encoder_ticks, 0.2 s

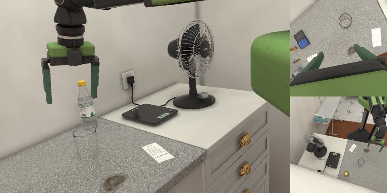R joints -59 105 0 -76 32, 405 586 267, 12 21 -97, 46 -88 -13, 110. Torso joints 915. Camera -302 375 462, 95 2 -30, -2 -99 -12
1381,105,2054,1180,2407,110,915

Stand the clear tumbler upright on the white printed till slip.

1426,147,2049,1210,2236,110,915
